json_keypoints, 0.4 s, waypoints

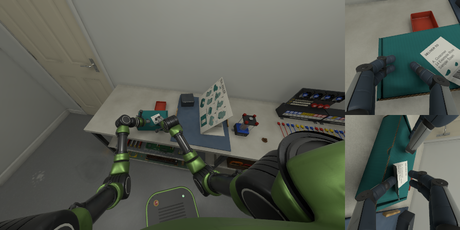R 628 -17 108, 79 38 -48, 44 21 87, 26, tips 0 -22 145, 12 21 146, -12 21 147. L 689 94 93, 70 -17 -69, -39 -90 -17, 30, tips 0 24 146, 12 -23 147, -12 -23 147. Base. Head -12 52. Camera 104 -16 843, 60 -13 -79, -21 -98 0
{"right": {"points": [533.4, -63.2, 166.3, 617.8, -22.1, 88.1, 637.8, -12.4, 128.3], "thumb": [0.0, -22.0, 145.1], "index": [11.5, 20.6, 146.4], "middle": [-11.5, 21.5, 146.9]}, "left": {"points": [604.6, 114.9, 175.9, 678.8, 71.5, 88.5, 698.5, 116.6, 97.1], "thumb": [0.0, 24.3, 145.6], "index": [11.5, -22.9, 147.0], "middle": [-11.5, -22.6, 146.6]}, "base": [0.0, 0.0, 0.000], "head": [-0.208, 0.906]}

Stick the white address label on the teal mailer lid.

{"right": {"points": [552.2, -70.1, 178.0, 625.2, -32.0, 87.7, 649.5, -19.0, 124.6], "thumb": [0.0, -21.6, 145.2], "index": [11.5, 21.1, 146.5], "middle": [-11.5, 20.9, 146.4]}, "left": {"points": [603.4, 115.2, 164.0, 674.7, 70.9, 73.7, 697.4, 121.7, 84.5], "thumb": [0.0, 30.5, 146.7], "index": [11.5, -23.3, 147.0], "middle": [-11.5, -23.3, 146.9]}, "head": [-0.206, 0.907]}
